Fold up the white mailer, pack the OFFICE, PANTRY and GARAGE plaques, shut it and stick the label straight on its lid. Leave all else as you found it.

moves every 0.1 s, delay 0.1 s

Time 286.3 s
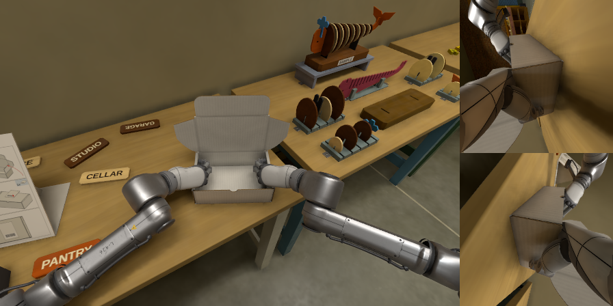C548 R532647365500552585400500499005t517539633i524560634m506561635r489561631e622614268 L473646364498552585400500497005t517460634i524439634m507439634r489439631e395631256 E500547

R500499502494498500500t500499500i500501500m500501500r500501500 Lt497485494i500507497
R499498502493499501500 Lt497485495
R500498501495499501500i500501500m500501500r500501500 Lt497483494
R500495499495500502500t500499500i500501500m500501500r500501500 L499501499t497483494
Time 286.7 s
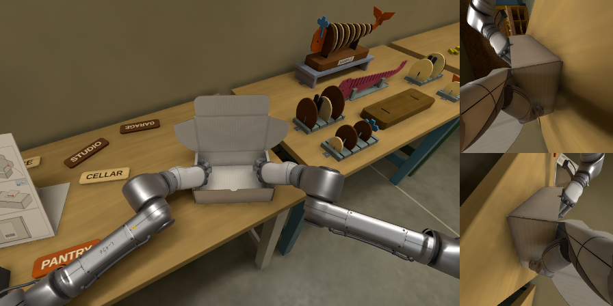C548 R531646366499558581400500498008t516538634i524562634m506562635r489562631e624609272 L473646364498552585400500497005t517460634i524439634m507439634r489439631e395631256 E500547

R500491499494502504500t500499500i500502500m500502500r500503500 Lt498483494
R500486499492504508500t499495500i500506500m500507500r500507500 Lt498483493
R501481499489505511500t499491500i500510501m500510500r500510500 Lt497483494i498508497
R502479499487505512500t498489500i500512501m500512500r500511500 Lt497483494
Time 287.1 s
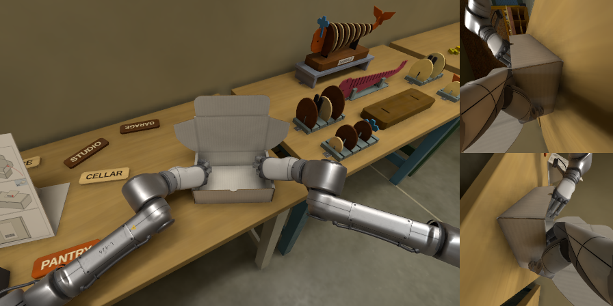C548 R531643365497565576400494501013t516535634i524565634m506565635r489565631e626605274 L473646364498552585400500497005t517460633i525439634m507439634r489439631e395631256 E500547

R502479499487506512500r500509500 Lt497483494
R501479499487506512500r500505500 Lt497483494
R501479499487506512500 Lt497483494
R502479499487506513500 Lt497483494
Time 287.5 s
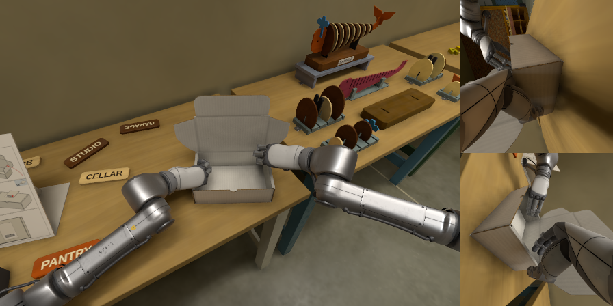C548 R532635365490577563403477512035t514525634i524576635m506577635r489577632e629598277 L473646364498552585400500497005t517460634i523439634m507439634r489439631e394631256 E500547

R503480499487506513500 Lt497483494
R503480499487505513500 Lt497483494
R504480500487505512500 Lt497483494i500507497
R505481499487506512500 Lt497483494
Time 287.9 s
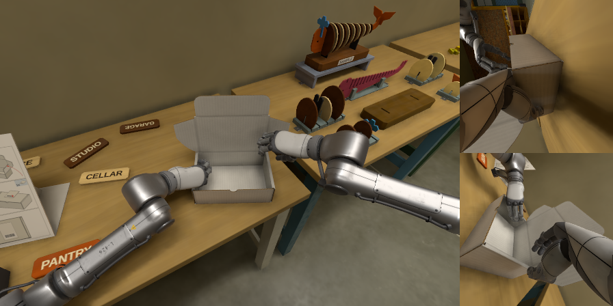C548 R533627364479585548411463526036t514524634i524576635m506577635r489578632e633592278 L473646364498552585400500497005t517460634i523439634m507439634r489439631e394631256 E500547

R506480499487506512500 Lt497484494
R506481499487506512500 Lt497484494
R506481499487506512500 Lt497483494
R506482498487506513500 Lt497483494
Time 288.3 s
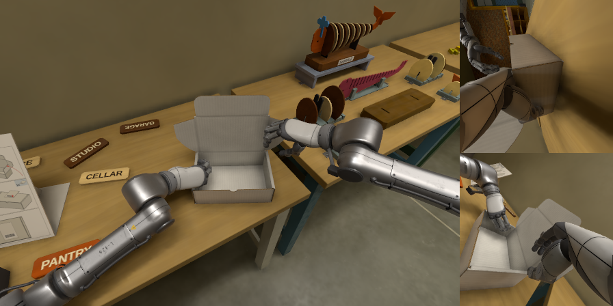C548 R535619363466588533421454542036t514524634i524576635m506577635r489578632e636586277 L473646364498552585400500497005t517460634i524439634m507439634r489439631e394631256 E500547

R507481498487506513500 Lt497483494
R507482498487505512500 Lt497483494m500505498
R507482499487505512500 Lt497483494
R506482499488506512500 Lt497483494
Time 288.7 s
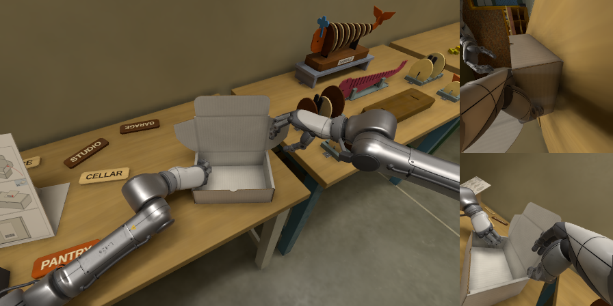C548 R537611362452586519435451557036t514524634i524576635m506577635r489578632e639580276 L473646364498552585400500497005t517460634i524439634m507439634r489439631e394631256 E500547

R506482498487506512500 Lt497483494
R506483498487506512500 Lt497484494m499504498
R507483499487506512500 Lt497484494
R505484500487506513500 Lt498484494
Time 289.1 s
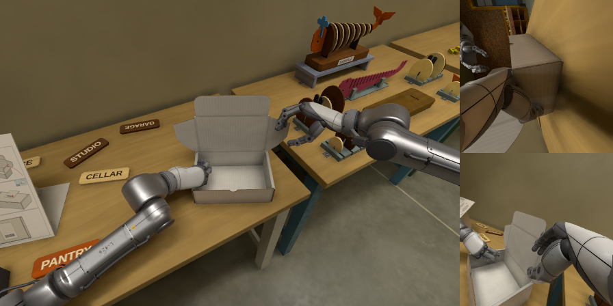C548 R540604362438578509449452572036t514524634i524576635m506577635r489578632e642575274 L473646364498552585400500497005t517460634i524439634m507439634r489439631e394631256 E500547

R504485502487506513500 Lt498483494m500505498
R502487504487505512500 Lt498483494
R501487506487505512500 Lt498483494
R499488507487506512500 Lt498483494
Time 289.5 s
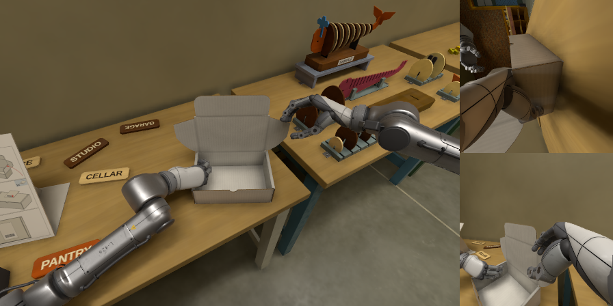C548 R541597362425566500464460584036t514524634i524576635m506577635r489578632e643573272 L473646364498552585400500497005t517460634i524439634m507439634r489439631e394631256 E500547

R498490508487506512500 Lt498483494
R497491511487506512500 Lt498483494
R496491513488506512500 Lt498483494
R494492514488506512500 Lt498483494
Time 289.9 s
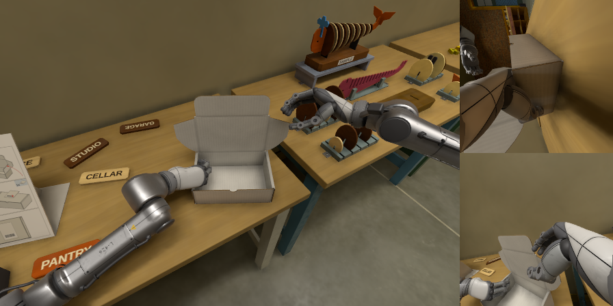C548 R541592366414551495478472594036t514524634i524576635m506577635r489578632e642575274 L473646364498552585400500497005t517460634i524439634m507439634r489439631e394631256 E500547

R493493515487506512500 Lt498483494
R493494515487506513500 Lt498483494
R493494514487506512500 Lt498484494
R494494512489506510500 Lt498484494
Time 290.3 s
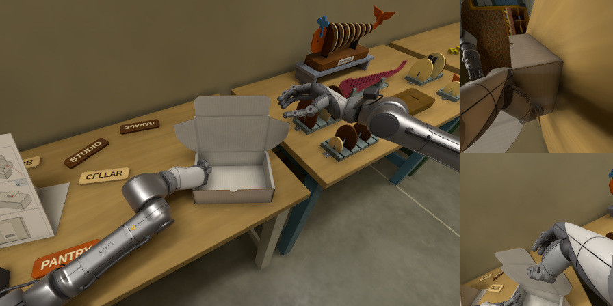C548 R538589373406533495490488599036t514524634i524576635m506577635r489578632e639578278 L473646364498552585400500497005t517460634i524439634m507439634r489439631e394631256 E500547

R495495509492505508500 Lt498483494
R497497505495503505500 Lt498483494
Lt498483494
Lt498483494
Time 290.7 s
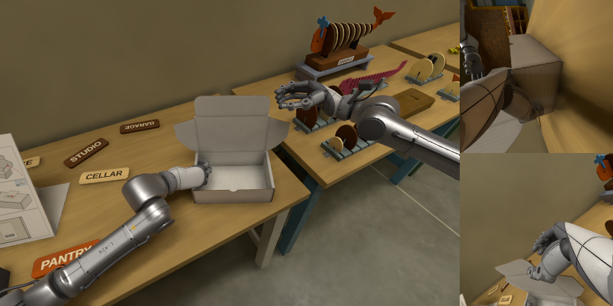C548 R536586377402521497497500600036t514524634i524576635m506577635r489578632e637580280 L473646363498552585400500497005t517460634i524439634m507439634r489439631e394631256 E500547

Lt498483494
Lt498483494
Lt498483494
Lt498483494
R498498498 Lt498484494
Lt498484494
Lt498483494
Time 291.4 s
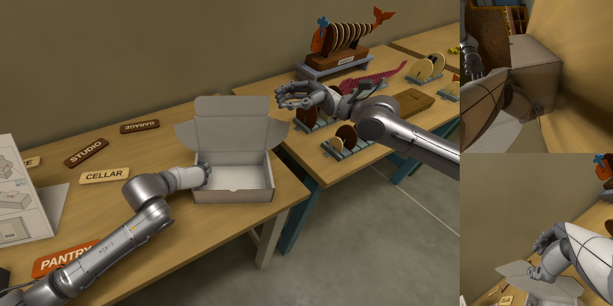C548 R536586377402521498498500600036t514524634i524576635m506577635r489578632e636580280 L473646364498552585400500497005t517460634i524439634m507439634r489439631e394631256 E500547

Lt498483494
Lt498483494
R496500498t500502500i501498500m500499500r500497500 Lt498483494
R487502497t501504500i501496500m500496500r500494500 Lt498483494
R479503497501500500500i500496500 Lt498483494
R478503498t501503500i500496500m500496500r500494500 Lt498483494
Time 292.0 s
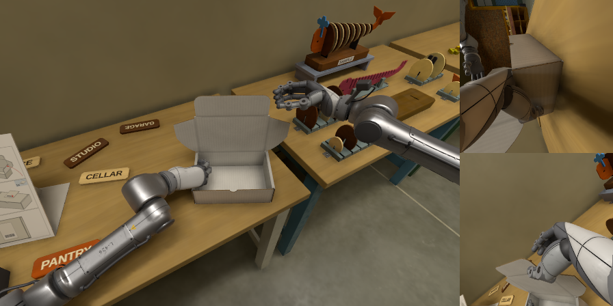C548 R534587377402521498498500600033t515526634i525574635m506576635r489575632e635583281 L473646364498552585400500497005t517460634i524439634m507439634r489439631e394631256 E500547

R481503499t500503500i500496500m500496500r500494500 Lt498483494
R485503498i500496500m500496500r500494500 Lt498484494
R489501498t500503500i500495500m500496500r500494500 Lt498484494
R493500499t500503500i500495500m500496500r500494500 Lt498484494
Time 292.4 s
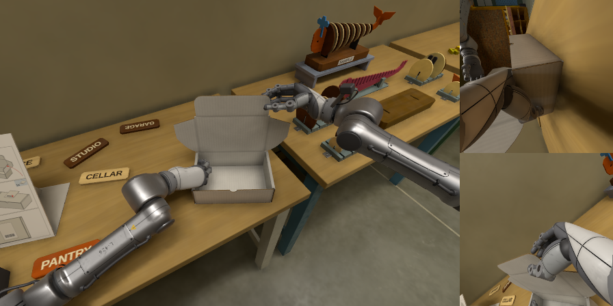C548 R526588377402521498498500600024t515530634i525569635m506570635r489567632e629592283 L473646363498552585400500497005t517460634i524439634m507439634r489439631e394631256 E500547

R495500499t500503500i500495500m500496500r500494500 Lt498483494
R497500499t501503500i500495500m500496500r500494500 Lt498483494
Rt501503500i500495500m500496500r500494500 Lt498483494
Rt501504500i500495500m500496500 Lt498483494
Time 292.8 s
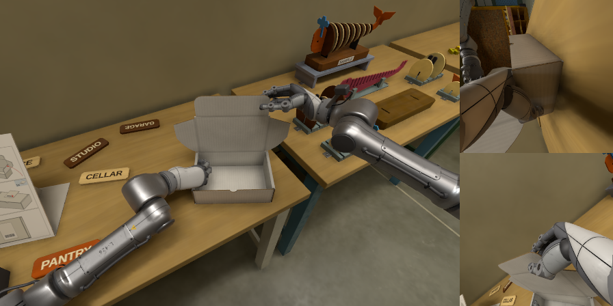C548 R524589377402521498498500600015t516533634i525563635m506565635r489560632e627594283 L473646363498552585400500497005t517460634i524439634m507439634r489439631e394631256 E500547

Ri500495500m500496500 Lt498484494
Rt501504501i500495500m500496501 Lt498484494
R499499498502500500500t501504501m500496501 Lt498483494
R499500496509500500500t501505500m500495500 Lt498483494
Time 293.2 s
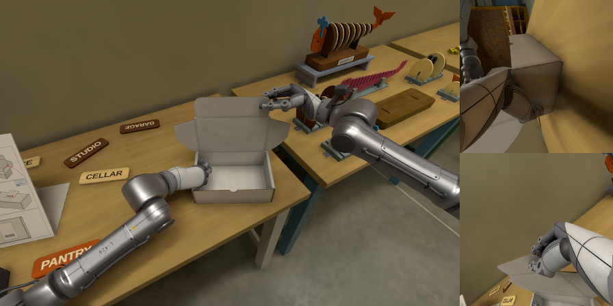C548 R524589377402521498498500600005t516537634i525557636m506560635r489556632e627594283 L473646363498552585400500497005t517460634i524439634m507439634r489439631e394631256 E500547

R499501493516500500500t500504499i499497499m500499499r500498499 Lt498483494m499506497
R499501492519500501500t502519493i497488495m500496497r500496498 Lt498483494
R499501492519500501500t504532484i495479490m500492495r500495498 Lt498483494
R499502493520500501500t505538479i494475487m500490495r500495498 Lt499483494
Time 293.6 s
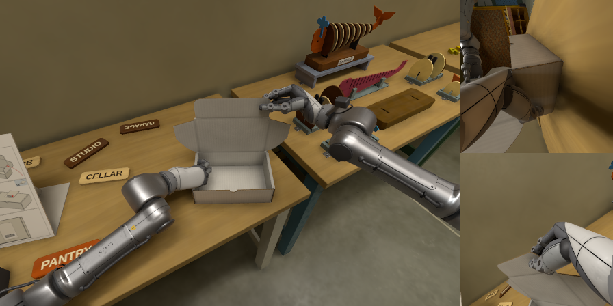C548 R524589375402520502498480598000t517541634i525556636m506556634r489554631e627598280 L473646364498552585400500497005t517460634i524439634m506439634r489439631e394631256 E500547

R499502493520500501500t504537480i494474486m499492495 Lt499483494
R499503493520500500500t504537480i494472485m499491495 Lt499483493
R500503493520500500500t504537480 Lt499483493
R500504493520500500500t504537480 Lt499483494
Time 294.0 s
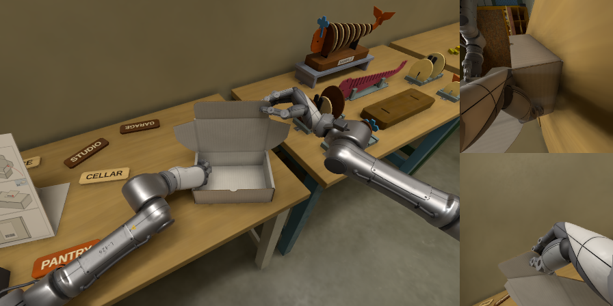C548 R524589373402518508498454589000t517543633i525557636m506554633r489551630e627600278 L473646364498552585400500497005t517460634i524439634m506439634r489439631e395631256 E500547

R499505493519500500500t504537480i493471485 Lt499483494
R499506494520500500500t504536480i493470484r500499500 Lt499483494
R499506494520499500500t504536480 Lt499483494
R499507494520499500500t504536481 Lt499483494
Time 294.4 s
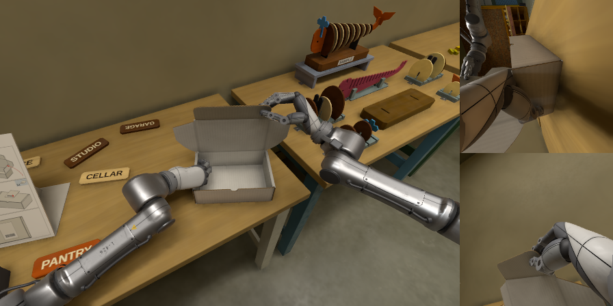C548 R524590370402514513499431572000t517543633i526558637m507554634r489550630e627600279 L473646364497552585400500497005t517460634i524439634m506439634r489439631e395631256 E500547

R500508494520500500500t504536481 Lt499483494
R500508494520500500500t504536481 Lt499483494
R499509494520500500500t504536481i492469484r500498499 Lt499483494
R499509495520500500500t504535481 Lt499483494
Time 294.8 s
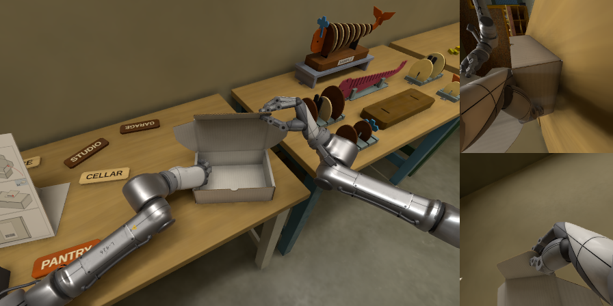C548 R524592368402509516500413550000t517543633i526558637m507555634r489551630e624602280 L473646364497552585400500497005t517460634i524439634m506439634r489439631e395631256 E500547

R499509495520500499500t504536481 Lt499482494
R499509496520499499500t504536480 Lt499482494
R499509497520499500500t504536480 Lt499482494
R499509497520500500500t504536480i492471484 Lt499483493
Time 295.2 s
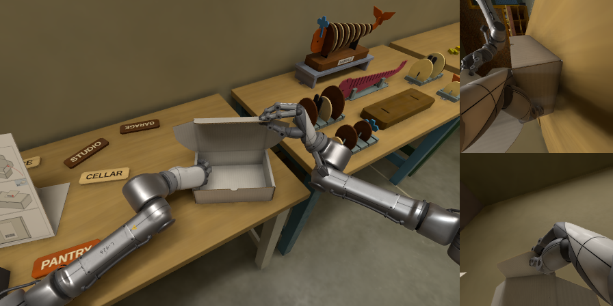C548 R524595366402504518500403523000t517543634i526557636m507555634r489551631e620604283 L473646364497552585400500497005t517460634i524439634m506439634r489439631e395631256 E500547

R499509497520500500500t504536480 Lt499483494
R499509498520500500500t503536480 Lt499483494
R499509499520500500500t504536481 Lt499483494
R499509500520500499500t504536481r500496498 Lt499482494
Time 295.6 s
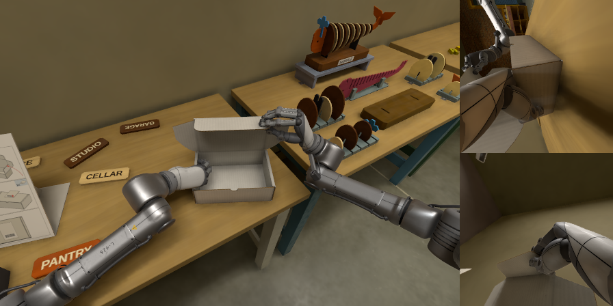C548 R524599365402498519501400494000t517543634i526556636m507554634r489552631e614607287 L473646364497552585400500497005t517460634i524439634m506439634r489439631e395631256 E500547

R499509500520500499500t504536481 Lt499482494
R499509500520500500500t504536480 Lt499482493
R499507501517500500500t503536480 Lt499483494
R499504501510500499500t503536480 Lt499483494i499507498
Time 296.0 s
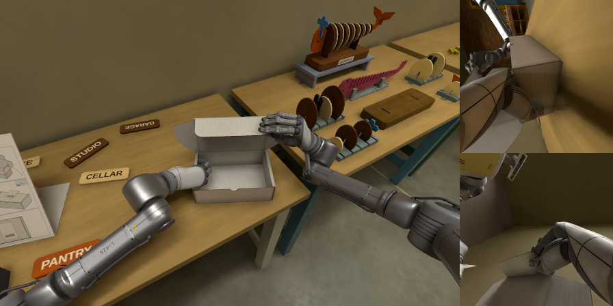C548 R524602365402492518502406466000t517542634i526556636m507554634r488552631e606607293 L473646364497552585400500497005t517460634i524439634m506439634r489439631e395631256 E500547

R499500500501500499500t503537480i493473485 Lt499483494
R499496498492500499500t503537480 Lt498484494
R500493498485500499500t503537480 Lt498485494i499506498m500505498r500502499
R500492498481500499500t503537481i493472485 Lt498485495m500504498
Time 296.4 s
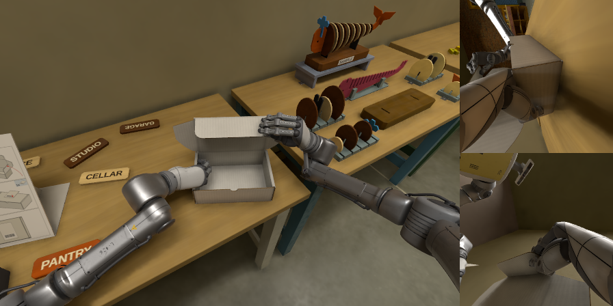C548 R524603365402492517501407463000t517542634i525556636m507554634r488552631e606607293 L473646364497552585400500497005t517460634i524439634m506439634r489439631e395631255 E500547

R500492499480500500500t503537481m498492496 Lt498485495
R499492499480500500500t503537481 Lt498485495
R499493500480500499500t503537481e516495489 Lt498485495
R499493500480501499500t503537480i493473485e516494489 Lt498486495i499505498
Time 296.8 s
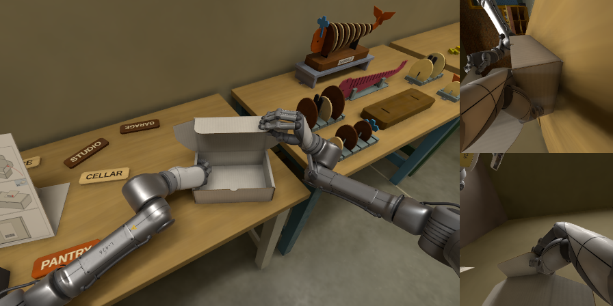C548 R524600365402498518501400490000t517542634i525555636m506554634r488552631e612607288 L473646364497552585400500497005t517460634i524439634m507439634r489439631e395631256 E500547

R500493501480501499500t503537480 Lt498486495
R500493501479500499500t503537481 Lt498485495
R500492501479500500500t503537481r501494497 Lt498485495
R500493502480500500500t503537481i493474486 Lt498485495
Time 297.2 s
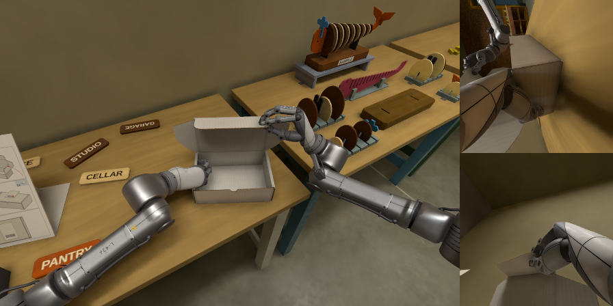C548 R524597365402504518499402520000t517542634i525555636m505554634r488553631e619605283 L473646364497552585400500497005t517460634i524439634m507439634r489439631e395631256 E500547

R499494502482500499500t503537481 Lt498485495i499506498
R499497501489500499500t503537481r500494497 Lt498485494
Rt502537481 Lt498485494
Rt502537481 Lt498485495i500506498
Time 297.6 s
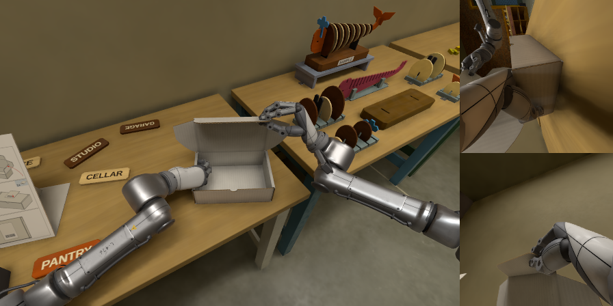C548 R524595366402509516499409542000t517542634i525555636m505555634r489553631e623603281 L473646364497552585400500497005t517460634i523439634m507439634r489439631e395631256 E500547

Rt502537481 Lt498483494
R499500499498500500500t501525489i495482492m500495497r500496498 L500501500499500500500t499489496i500504498m500503498r500501500
R499498500494500500500t500506498i499496498m500499499r500499500 L502501501496501500500t500497499i499501500m500501500
R499497501490500500500t500499500i500501500m500501500r500501500 L503501502494501499500t500501500i499500500m500499500r500499500
R499497502488500500500 L502500502494501499500i500499500
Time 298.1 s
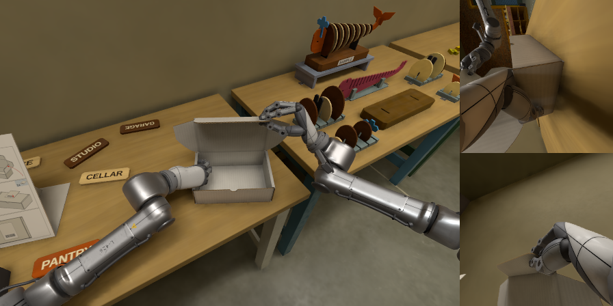C548 R524595366402509516499411545000t517541634i526555636m505555634r489554631e624603280 L473646364497554584400499497006t517461634i524439634m507439634r489439631e394630257 E500547

R499497501488500500500i500501500m500501500 L501496500494500500500t500499500i500498500m500498500r500498500
R501496500489500499500t500500499i500501500m500501500r500500499 L501485497494500500500t500499499i500498500m500498500r500498500
R504496499491500499500t500497500i500504500m500503500r500503499 L500472495493500499500t500502499i500496500m500496500r500496500
R509496498494500500500t499494500i500510500m500509500r500506500 L499459493491500499500t499507500i500492501m500492501r500490500
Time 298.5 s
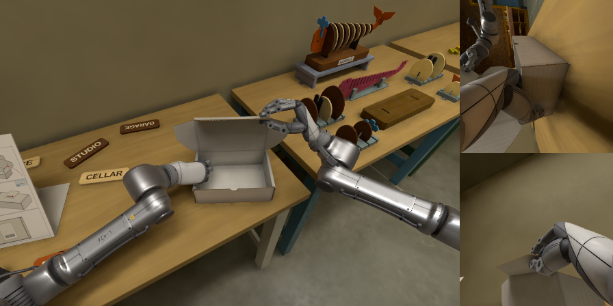C548 R524594367402512514499420560002t517539634i526556636m505557634r489557631e626602278 L474644364498561579400500498011t516464634i523437634m507437634r489437631e393627262 E500547

R516496497496501500500t499491500i499513500m500511501r501512500 L496450491490499498500t498511500i501488501m500489501r500489500
R525494497496501500500t498491500i499512500m501512501r500511500 L489448490491498494500t498512501i501487501m500488501r500489500e484477519
R531492497495501500500t498490500i499511500m501511501r500511500 L482450490492496491500t498511500i501487500m500488500r500488500
R532489498496503499500t498490500i500510500m501511500r500512500 L475452490493494488500t498511500i501488500m500489500r500488500
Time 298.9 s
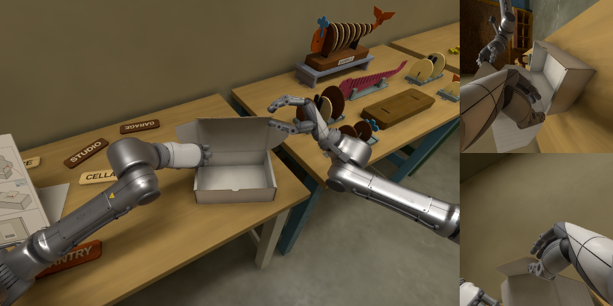C548 R531592366402514514499425566023t515530634i525569636m506569635r489568631e631598274 L472626360500571570400504496033t515474634i524425635m507425635r489425631e386618271 E500547

R531487501498505498500t498490500i500511500m500511500r500513500 L471454490494493486500t498511500i501489500m500489500r500488500
R529485505500507497500t498489500i500511500m500511500r500513500 L469456490495493486500t498511500i500489500m500489500r500489500
R527483507501508497500t498489500i500511500m500511500r500512500 L469456490495493486500t498510500i500490500m500489500r500490500e478485487
R526481507502509496500t498489500i500510500m500511500r500511500 L470456490495493486500i500494500m500493500
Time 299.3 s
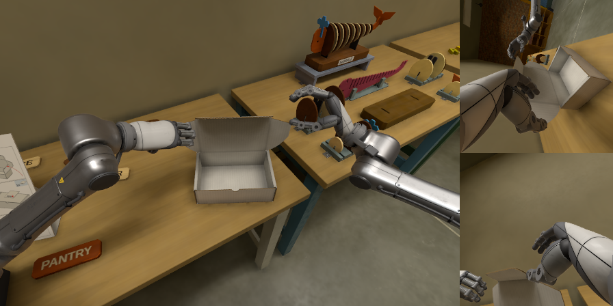C548 R545587368403517520502427569050t513517634i525583636m506583635r489584631e638591268 L461606356508577564403522486062t512488634i525409635m507410635r489409631e376610268 E500547

R527481507502510496500t498490500i500510500m500510500r500510500 L470456490495493486500
R527480505502509496500t498490500i500510500m500510500r500510500 L470456490495492486500
R527480503501509495500t498490500i500510500m500510500r500510500 L470457490495492486500
R527479502501509494500t499494500 L470457490495493486500e486486487
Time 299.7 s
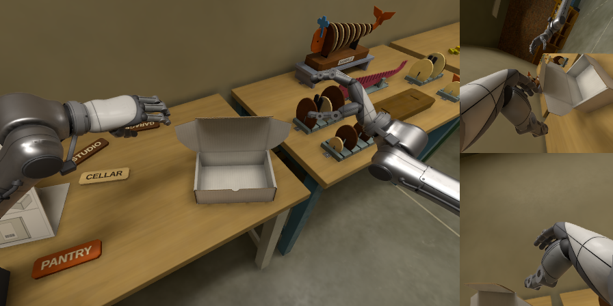C548 R557580372408522533506426567077t511504634i525597636m506597635r489598631e642590262 L449588352518579559412540474075t511494634i525404635m507404635r489403631e367603262 E500547

R525480500502508495500 L470457490495493486500e488487488
R520484500502506496500 L470457490495493486500e488487489
R514489500501504497500 L470457490495493486500
R506494500 L470457490495493486500
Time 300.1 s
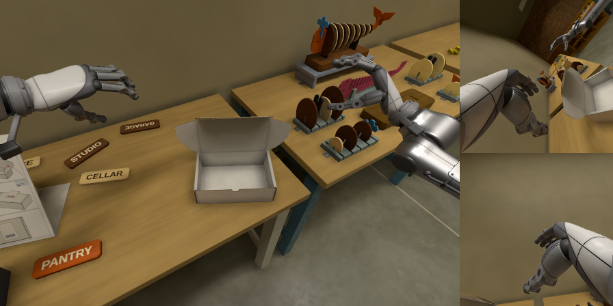C548 R568572373414528543508424564090t510497634i525603636m506604635r489604631e644588257 L436569348528578556426555461075t511494634i525404635m507404635r489403631e360597256 E500547

R501497499500501500500 L470457490495493486500
L470457490495493486500
L472459490496493487500e494490496
L478467492497494489500e497494499
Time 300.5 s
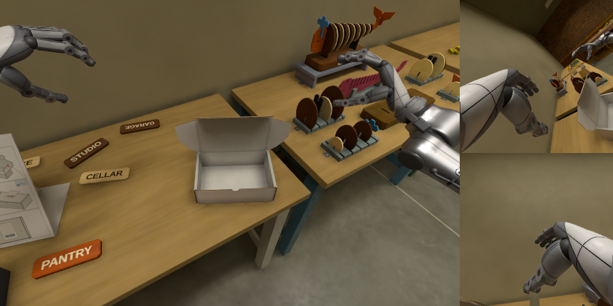C548 R569571373416529545508424564090t510497634i525603636m506604635r489604631e644588256 L424551343539575553443565450075t511494634i525404635m507404635r489403631e356590252 E500547

L485478494497496493500
L493489497
hold
hold
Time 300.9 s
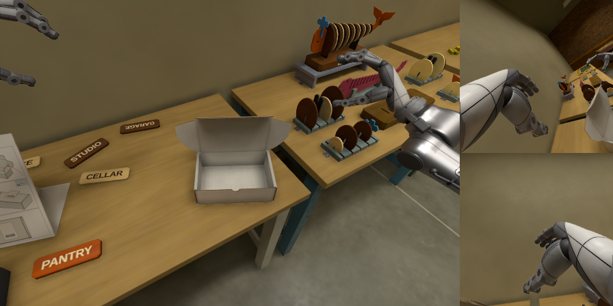C548 R569571373416529545508424564090t510497634i525603636m506604635r489604631e644588256 L417541341544573553453569444075t511494634i525404635m507404635r489403631e355587251 E500547

hold
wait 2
R501500499 L499499498
hold
R501499499
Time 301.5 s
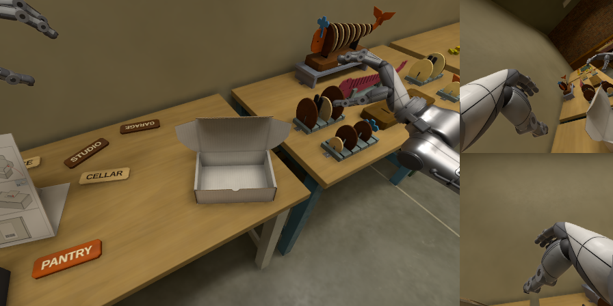C548 R570571373416529545508424564090t510497634i525603636m506604635r489604631e644588256 L417541341544573553453569444075t511494634i525404635m507404635r489403631e354587251 E500547

hold
hold
R500499498
R502498498
R507493498501502498500
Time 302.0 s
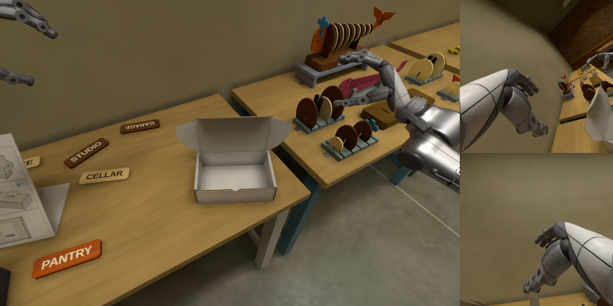C548 R570571373416529545508424564090t510497634i525603636m506604635r489604631e645588256 L417541341544573553453569444075t511494634i525404635m507404635r489403631e354587251 E500547

R516485497501505496500e505492493
R524477494501507493500
R528470488501507489500
R528465483502507486500e513478479
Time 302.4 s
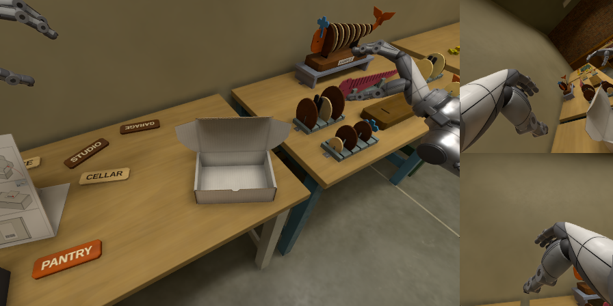C548 R578564372422535551507422563090t510497634i525603636m506604635r489604631e647585252 L417541341544573553453569444075t511494634i525404635m507404635r489403631e354587251 E500547

R523462476502505483500e512477478
R514463469502502480500e511475478
R505465464502500478500e510470479
R497470461501497477500e509469480
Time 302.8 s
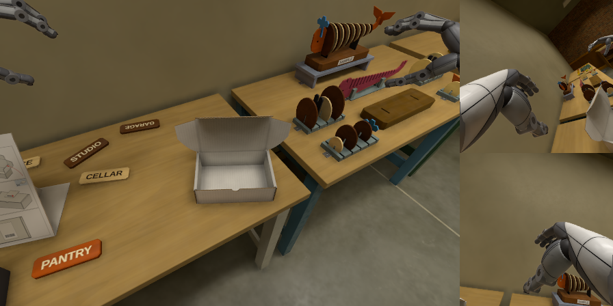C548 R587550362436552557490421560090t510497634i525603636m506604635r489604631e652574242 L417540341544573553453569444075t511494634i525404635m507404635r489403631e354587251 E500547

R491476460501494477500e507470483
R488482464501493480500
R488488470501494483500
R491493479500495488500e502484495
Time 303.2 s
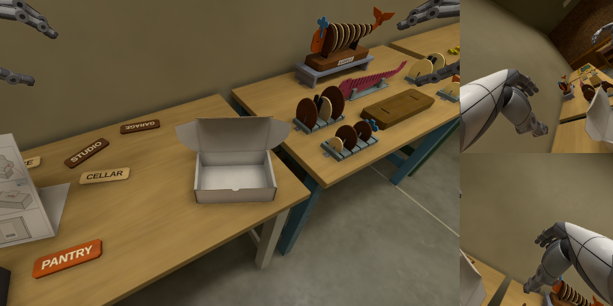C548 R584541346452569554461428557090t510497634i525603636m506604635r489604631e655563235 L417541341544573553453569444075t511494634i525404635m507404635r489403631e354587252 E500547

R495497489500497494500e501490498
R499498496e500497501
R500499498500499500500e500499501
hold
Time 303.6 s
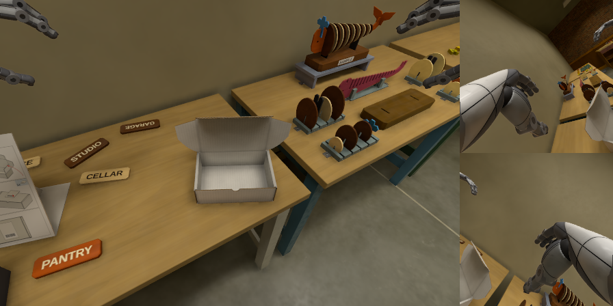C548 R582540342456572553453431555090t510497634i525603636m506604635r489604631e656559233 L417541341544573553453569444075t511494634i525404635m507404635r489403631e354587251 E500547

hold
B500500501
B501501506
B502503514
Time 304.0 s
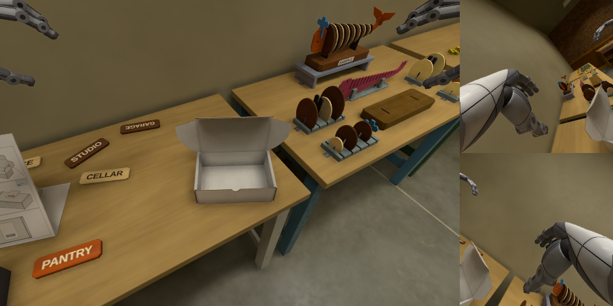C548 R582541342455572552453431555090t510497634i525603636m506604635r489604631e656559233 L417541341544573553453569444075t511494634i525404635m507404635r489403631e354588252 E500547

L499499499500500499500 B503505522
R498499500 B503507529
B504509537
B505511544
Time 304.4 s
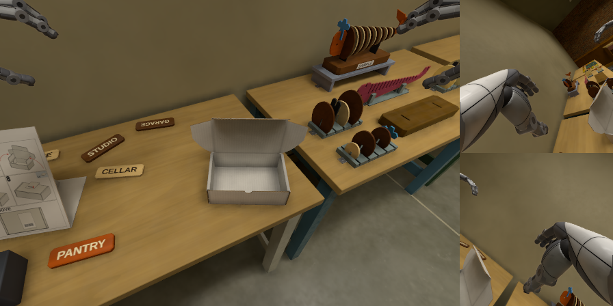C548 R582541342455572552453431555090t510497634i525603636m506604635r489604631e656559230 L417541341544573553454569444075t511494634i525404635m507404635r489403631e355588253 E500547

B506512552
B506514558
L499500499 B506515564
B507516568
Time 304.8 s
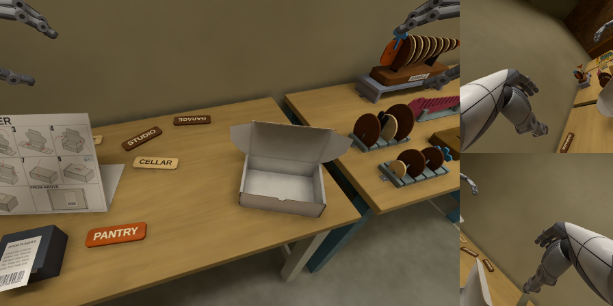C548 R582541342455572552453431555090t510497634i525603636m506604635r489604631e656559229 L417540341544573553454569444075t511494634i525404635m507404635r489403631e356588254 E500547

B508517573
B508519577
B508519580
B508520582
